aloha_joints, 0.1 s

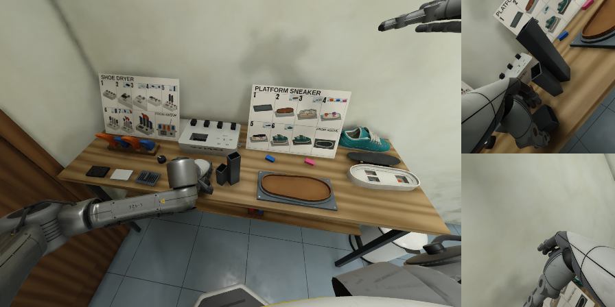R joints 10 83 50 132 -125 96 -58, 475 -456 564, 93 22 -30, 24 -97 4, 104, tips 9 -10 133, 25 112 135, 7 113 135, -11 113 131. L joints 49 32 -76 117 18 -78 59, 552 -3 36, 9 13 -99, -84 55 0, 59, tips 12 -13 134, 26 -89 135, 7 -89 135, -11 -43 72. Torso joints 713. Base. Camera 132 -20 632, 67 -16 -73, -23 -97 0
[0.862, 0.565, -1.326, 2.040, 0.316, -1.359, 1.022, 0.57, 0.012, -0.013, 0.134, 0.026, -0.089, 0.135, 0.007, -0.089, 0.135, -0.011, -0.043, 0.072, 0.169, 1.443, 0.872, 2.311, -2.182, 1.678, -1.008, 1.00, 0.009, -0.010, 0.133, 0.025, 0.112, 0.135, 0.007, 0.113, 0.135, -0.011, 0.113, 0.131, 0.713, 0.000, 0.000, 0.000]

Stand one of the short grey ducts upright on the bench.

[0.849, 0.564, -1.351, 2.015, 0.289, -1.325, 1.034, 0.57, 0.013, -0.013, 0.134, 0.026, -0.088, 0.135, 0.007, -0.088, 0.135, -0.011, -0.043, 0.071, 0.169, 1.442, 0.872, 2.312, -2.183, 1.678, -1.008, 1.00, 0.009, -0.010, 0.133, 0.025, 0.112, 0.135, 0.007, 0.113, 0.135, -0.011, 0.113, 0.131, 0.713, 0.000, 0.000, 0.000]
